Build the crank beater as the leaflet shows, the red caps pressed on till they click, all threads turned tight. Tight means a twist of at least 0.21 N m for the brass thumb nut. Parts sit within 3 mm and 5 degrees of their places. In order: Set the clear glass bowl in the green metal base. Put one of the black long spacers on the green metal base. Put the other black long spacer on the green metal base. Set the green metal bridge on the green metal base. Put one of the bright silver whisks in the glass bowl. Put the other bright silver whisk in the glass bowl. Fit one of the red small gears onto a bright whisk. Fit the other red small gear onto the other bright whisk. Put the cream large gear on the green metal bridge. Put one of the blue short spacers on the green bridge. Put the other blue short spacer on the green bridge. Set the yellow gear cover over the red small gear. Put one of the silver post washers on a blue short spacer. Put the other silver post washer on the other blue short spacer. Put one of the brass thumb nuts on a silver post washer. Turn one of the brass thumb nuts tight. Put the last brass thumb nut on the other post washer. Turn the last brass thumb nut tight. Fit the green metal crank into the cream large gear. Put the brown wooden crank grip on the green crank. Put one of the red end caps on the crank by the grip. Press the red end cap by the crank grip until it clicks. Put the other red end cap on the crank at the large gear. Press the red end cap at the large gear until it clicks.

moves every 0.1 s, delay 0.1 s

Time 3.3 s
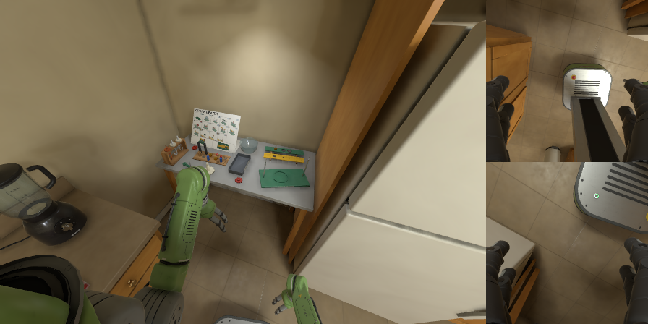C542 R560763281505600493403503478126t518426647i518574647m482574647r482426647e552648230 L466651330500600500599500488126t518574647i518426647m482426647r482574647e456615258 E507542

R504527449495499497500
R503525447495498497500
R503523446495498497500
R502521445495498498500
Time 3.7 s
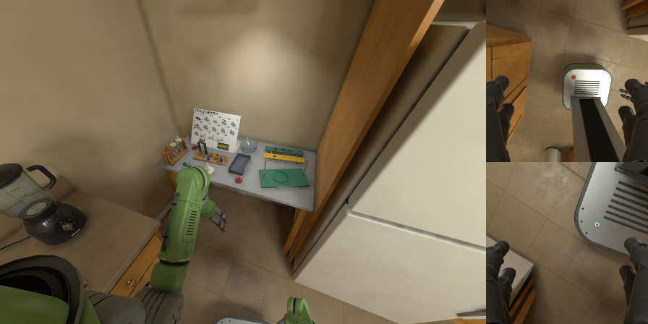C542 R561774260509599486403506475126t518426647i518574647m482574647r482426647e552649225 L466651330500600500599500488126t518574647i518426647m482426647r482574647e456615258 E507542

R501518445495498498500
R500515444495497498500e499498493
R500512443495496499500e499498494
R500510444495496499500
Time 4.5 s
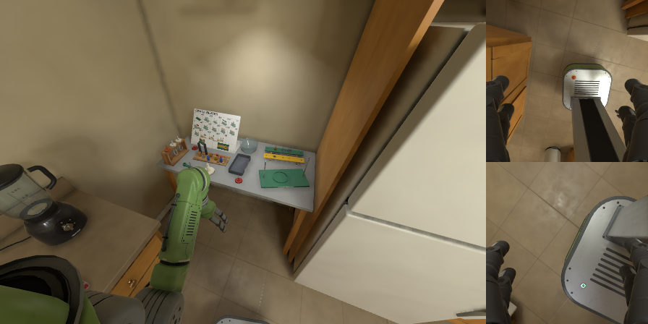C542 R562785214515595473407504465126t518426647i518574647m482574647r482426647e551649219 L466652330500600500599500488126t518574647i518426647m482426647r482574647e456615258 E507542

R498498443493493500500
R498495442492493501500
R498492443492492501500e499499492
R499490445492491501500
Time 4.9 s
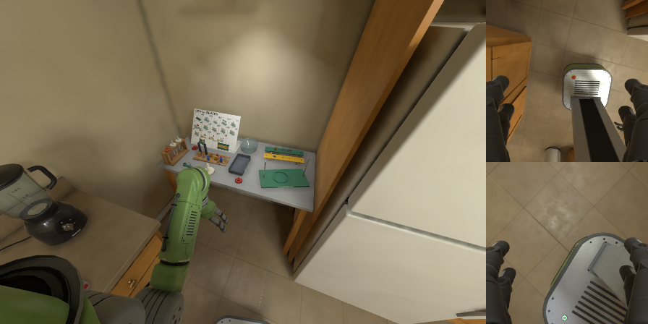C542 R561783190517592464410499455126t518426647i518574647m482574647r482426647e551649217 L466652330500600500599500488126t518574647i518426647m482426647r482574647e456615259 E507542

R498489450492491502500
R499490462494492502500e500500498
R499493478
R500497492
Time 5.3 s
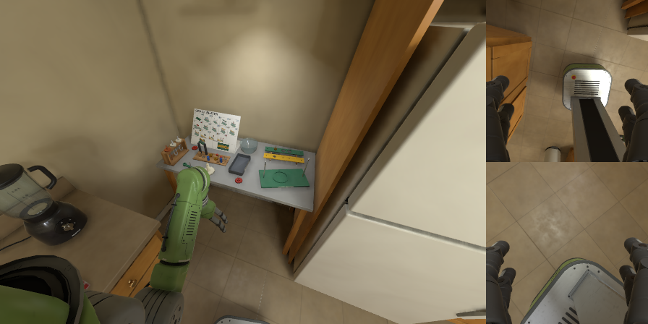C542 R561779172520589458416493445126t518426647i518574647m482574647r482426647e550649215 L466652330500600500599500488126t518574647i518426647m482426647r482574647e456615259 E507542

R500500499499500500500
hold
hold
R500499500
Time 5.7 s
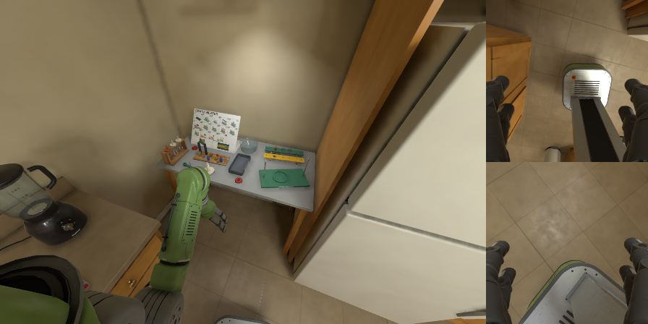C542 R561779171520588457417492445126t518426647i518574647m482574647r482426647e550649215 L466652330500600500599500488126t518574647i518426647m482426647r482574647e456615259 E507542

hold
B501500500
B505501500
B512503500
B519505501
B525506501
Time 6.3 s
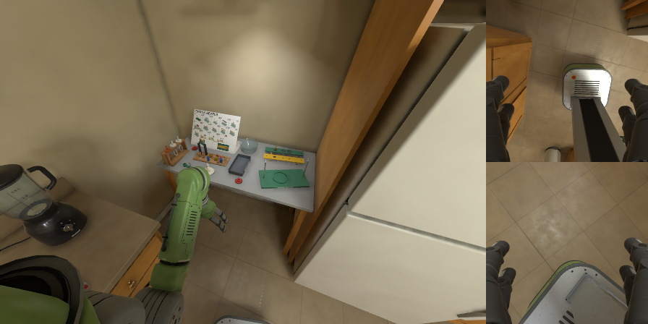C541 R560779172520588457417492445126t518426647i518574647m482574647r482426647e550649217 L466651331500600500599500488126t518574647i518426647m482426647r482574647e456615260 E507542

B531507501
L499501503 B537509501
B543510501
B548512501
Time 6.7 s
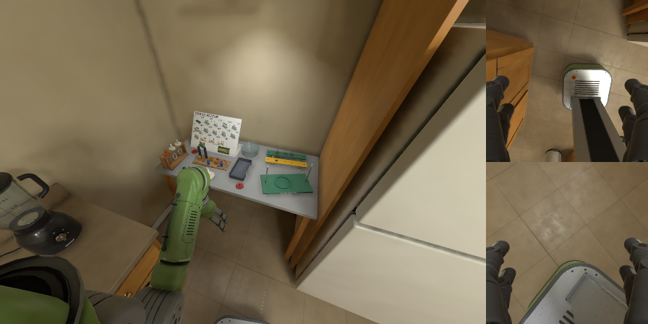C542 R561779171520588457417492445126t518426647i518574647m482574647r482426647e550649216 L466651331500600500599500488126t518574647i518426647m482426647r482574647e456615259 E507542

B552512501
B556514501
B560514502
B563515502
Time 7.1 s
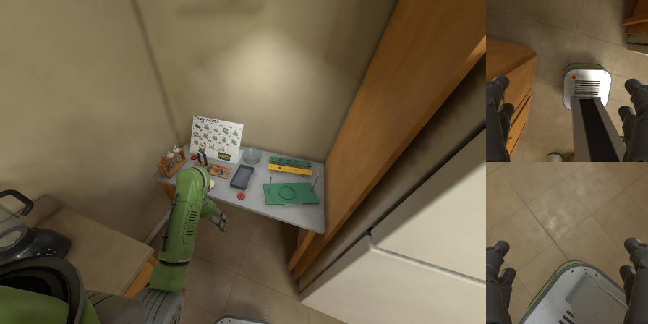C541 R561779171520588457417492445126t518426647i518574647m482574647r482426647e550649216 L466651331500600500599500488126t518574647i518426647m482426647r482574647e456615259 E507542

B566515502
B567516501
B569517502
B570517502
